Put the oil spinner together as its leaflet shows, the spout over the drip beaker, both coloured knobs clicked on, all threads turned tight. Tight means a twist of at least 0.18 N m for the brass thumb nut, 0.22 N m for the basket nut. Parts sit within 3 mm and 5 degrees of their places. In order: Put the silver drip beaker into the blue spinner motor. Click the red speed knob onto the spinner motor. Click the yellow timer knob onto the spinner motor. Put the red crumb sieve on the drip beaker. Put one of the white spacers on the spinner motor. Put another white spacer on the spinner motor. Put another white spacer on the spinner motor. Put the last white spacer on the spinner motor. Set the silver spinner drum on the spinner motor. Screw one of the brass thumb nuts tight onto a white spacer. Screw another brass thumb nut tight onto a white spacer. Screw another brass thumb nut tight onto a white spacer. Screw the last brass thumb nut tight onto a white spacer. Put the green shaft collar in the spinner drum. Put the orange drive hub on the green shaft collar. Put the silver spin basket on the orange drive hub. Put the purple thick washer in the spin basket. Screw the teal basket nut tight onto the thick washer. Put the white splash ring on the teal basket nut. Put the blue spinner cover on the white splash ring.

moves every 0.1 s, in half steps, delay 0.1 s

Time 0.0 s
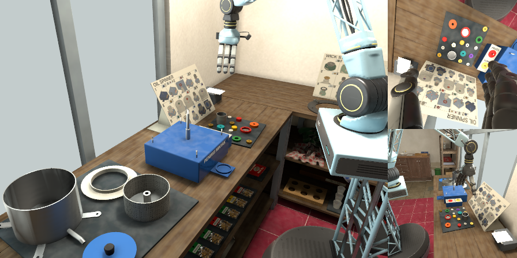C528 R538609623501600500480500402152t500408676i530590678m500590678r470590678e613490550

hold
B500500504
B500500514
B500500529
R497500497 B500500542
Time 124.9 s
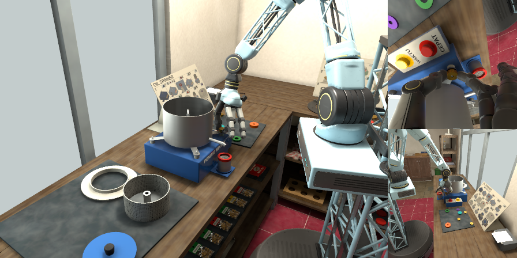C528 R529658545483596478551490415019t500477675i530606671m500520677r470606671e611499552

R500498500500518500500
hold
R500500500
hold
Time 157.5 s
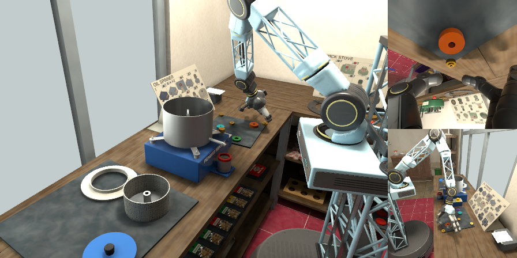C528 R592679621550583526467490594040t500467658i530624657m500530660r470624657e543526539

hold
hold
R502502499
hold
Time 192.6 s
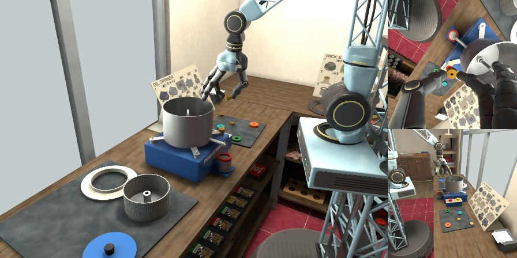C528 R528613526494600507402496483021t500475675i530597676m500520677r470595676e621479488

R433534398501470502500
R432550405499474503500
R434566417498478501500
R436582431498480501500
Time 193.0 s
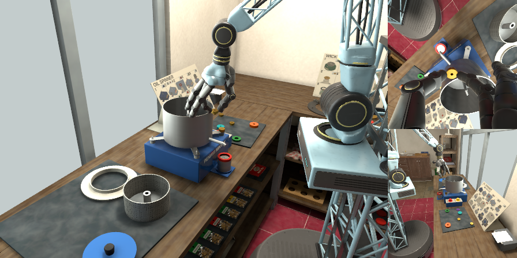C528 R516621509493600507406496466021t500475675i530597676m500520677r470595676e612480487

R441592447499484503500
R448590465499490503500
R461574480499494503500
R475552491
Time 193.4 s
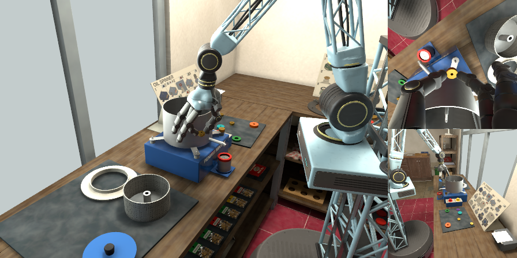C528 R504639499493600506410496457021t500475675i530597676m500520677r470595676e589484487

R490526496
R497510499
R500502500
hold
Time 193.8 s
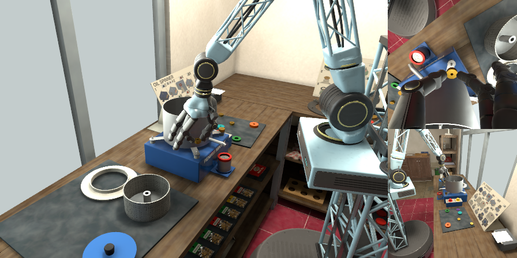C528 R502644498492600506410495456021t500475675i530597676m500520677r470595676e581487487

hold
hold
R498514501
R497528503
R495536504
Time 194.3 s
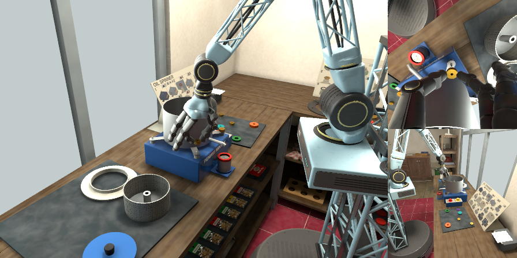C528 R501646498492599505410495456021t500475675i530597676m500520677r470595676e581487487

R496532502
R500522500
R500514500
R500506500500500500500
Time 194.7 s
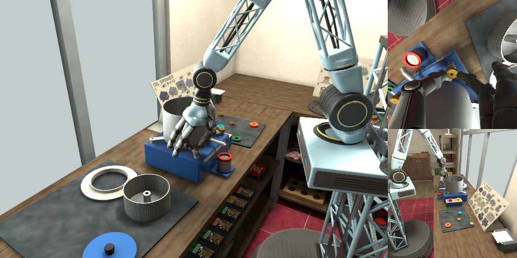C528 R501653498492600505410495456021t500475675i530597676m500520677r470595676e574490488

hold
hold
hold
R501502502
R501506502
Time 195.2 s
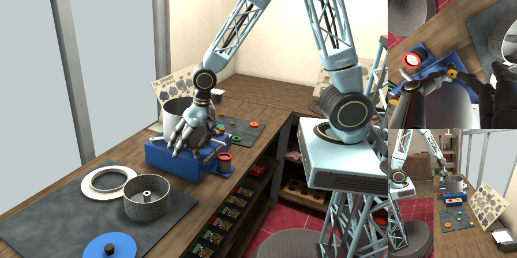C528 R501653498492600505410495456021t500475675i530597676m500520677r470595676e574490488

R500510500
R500512500
R500512500
R500510500
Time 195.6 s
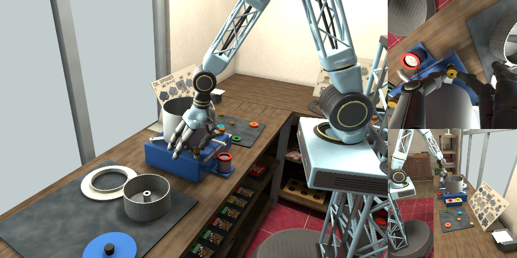C528 R501656498492600505410495456021t500476675i530597676m500520677r470595676e571491488

R500506500
R500500500
hold
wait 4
R502502499507498506500t500508498m500489497
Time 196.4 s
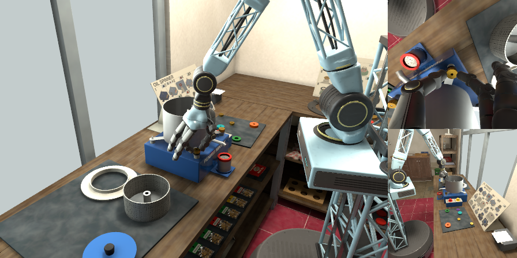C528 R501656498492600505410495456021t500476675i530597676m500520677r470595676e571491488

R506502498512498512500t500503499m500495499
R507502495515498515500t500499500m500501500
R505502496514498513500e510496457
R506502493514500512500t500498500m500500499
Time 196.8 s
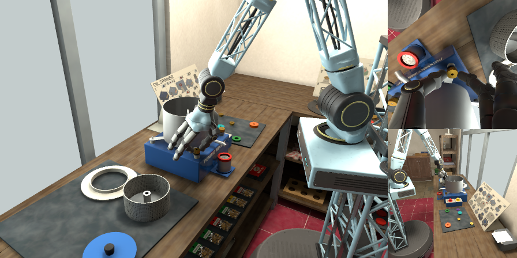C528 R502656498484598513411491454024t500475675i530597676m500522678r470595676e573490482

R507500491512500508500e508500453
R514498477511500506500t500498500m500500499e513500453
R521498474e519496457
R530498483t500499500e521494472
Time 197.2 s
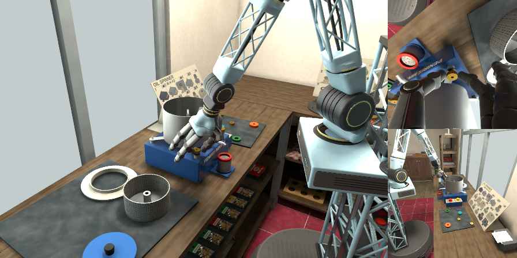C528 R504656495478595521412490454026t500473675i530597676m500522677r470595676e575489474

R529500501i500509495m500502500r500510495e518494490
R508500525i500516490m500503501r500517491e502498510
R483500542i500516490r500517490e486502523
R473500555i500515489r500515490e478506531
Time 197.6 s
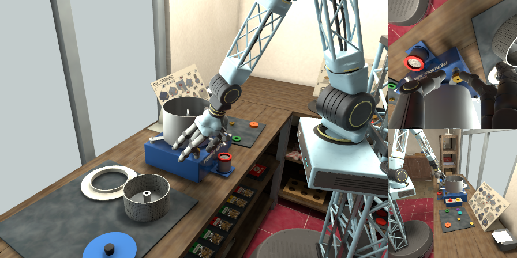C528 R507655496477595521412489453033t500473675i530607670m500529678r470607671e579489471

R476504556m500494499r500510492e476506530
R461504521i500506496m500491498e471512514
R445500482i500503498m500494499e470514495
R470500460i500503498m500499500r500504497e487508479
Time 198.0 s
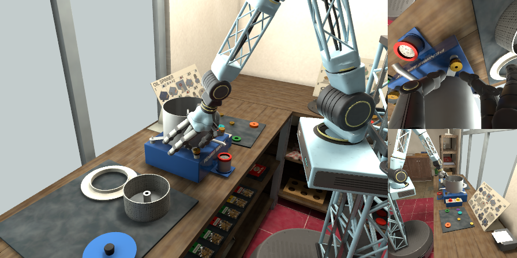C528 R499656503478595521412490454029t500473675i530620661m500525678r470618662e574490476

R506500454i500503497r500505496e507498471
R526500448e519494468
R523500442e521494467
R537500475t500508498m500501500e528490484
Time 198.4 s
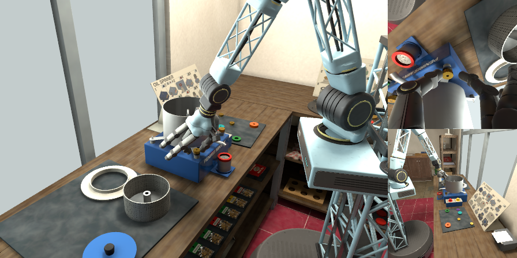C528 R500656494478595521412490454036t500466677i530623659m500525678r470623658e574491471

R555500516t500508498e529486503
R533500542t500502500i500501499e513492521
R493500546500500500500r500501499e490500528
R474502552
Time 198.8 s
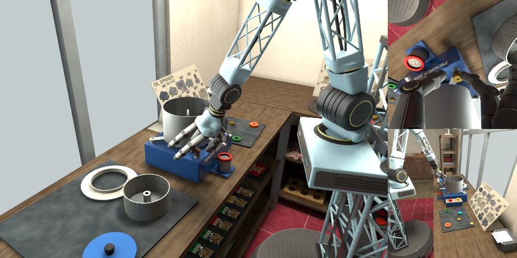C528 R507656496477595521412489453033t500473675i530624658m500529678r470623658e578489471

R476502556
R460502523m500491499
R443500483
R469502459m500498500
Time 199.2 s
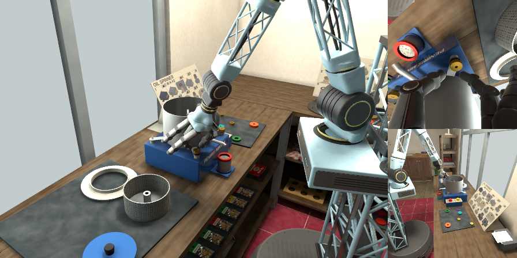C528 R499656503478595521412490454030t500472676i530624657m500525678r470624657e574490476

R509500455m500501500
R524500449
R522500445
R537500475t500509498
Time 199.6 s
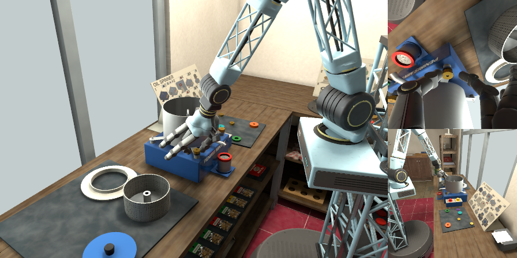C528 R500656494478595521412490454036t500466677i530624657m500525678r470624657e573491472

R555498516t500509498
R533500542t500503499
R493502546t500499500
R474502552
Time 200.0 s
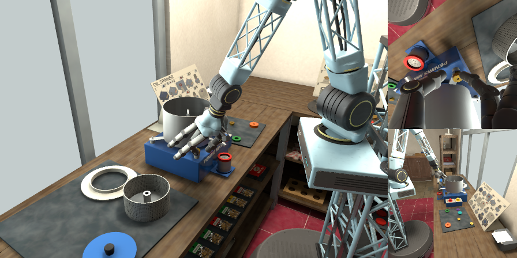C528 R507656496477595521412489453032t500474675i530624657m500529678r470624657e578489471

R476502556m500494499
R460502523m500491499
R445502482
R469502459m500499500
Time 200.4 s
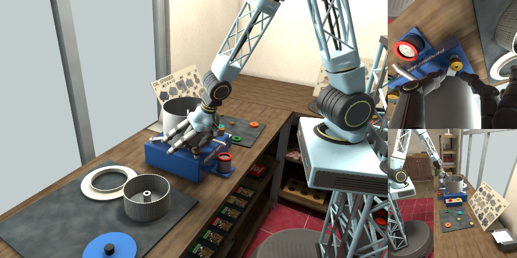C528 R499656503478595521412490454030t500472676i530624657m500525678r470624657e574490477

R508498453
R524498449
R522500445t500506499m500501500
R538500477t500509498
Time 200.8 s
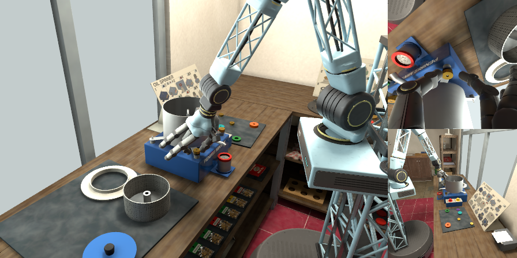C528 R500656494478595521412490454036t500465677i530624657m500525678r470624657e573491472

R555500518t500509498
R533500542t500503499
R493500546t500500501
R474500552t500498501
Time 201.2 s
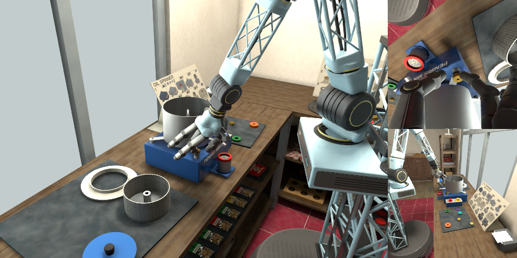C528 R506656497477595521413489453035t500474675i530624657m500531679r470624657e577489472

R476502556m500493499
R460502523m500491499
R443502483
R469500459m500499500
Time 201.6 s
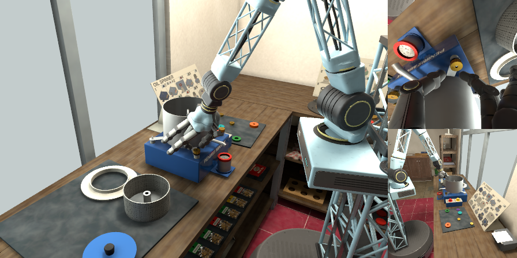C528 R497656502478595521412490454029t500472676i530624657m500525678r470624657e572491476

R508500453m500501500
R524498449t500502499
R524500444t500506498
R537500475t500509498
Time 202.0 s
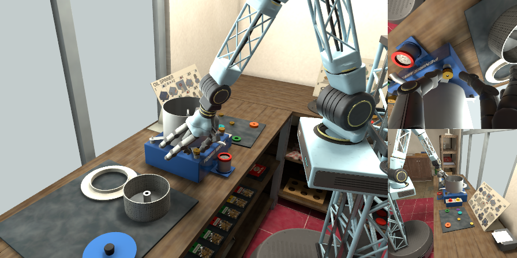C528 R500656494478595521412490453037t500465677i530624657m500525678r470624657e573491472

R555500516t500509498
R533500542t500502499
R493500546
R472500553t500498501
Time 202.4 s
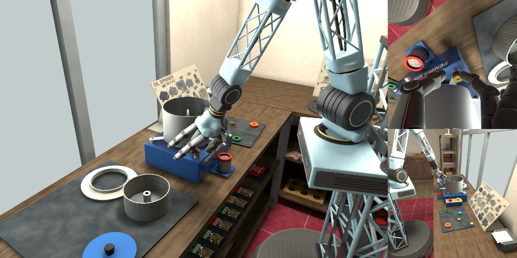C528 R507656496477595521412489453032t500474675i530624657m500529678r470624657e578489471

R479502559m500494499
R493504540m500492499
Rm500493499
Rm500498500
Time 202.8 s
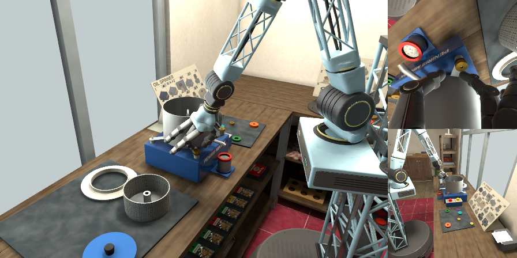C528 R503656505478595521412490454031t500472676i530624657m500526678r470624657e574490477

Rm500501500
R495498498
R467498484
R447500468
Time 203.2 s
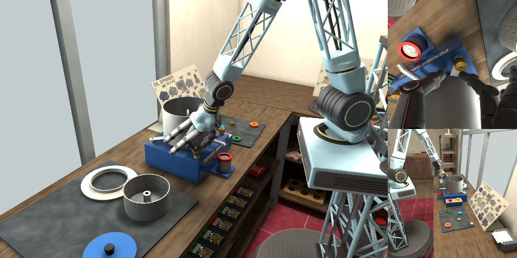C528 R501656504478595521412490454030t500472676i530624657m500525678r470624657e573490477

R469502459
R509500455
R525498450t500503499
R525500446t500507498
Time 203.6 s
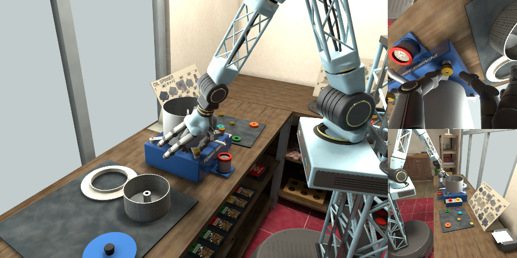C528 R499656497478595522412490454037t500466678i530624657m500526678r470624657e572491473

R539500475t500510497
R555500516t500509497
R531500543t500503499
R492500549t500499500
